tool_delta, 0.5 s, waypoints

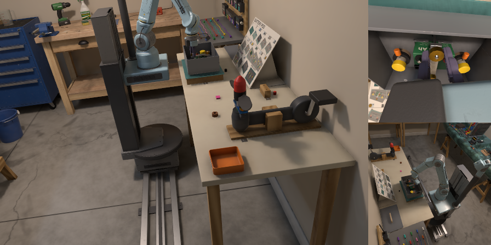R -8 590 1716, -1 100 1, -37 -1 93, 24. Base. Camera 1539, -6 52 85, 99 11 0

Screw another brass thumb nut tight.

R506502499500500562476
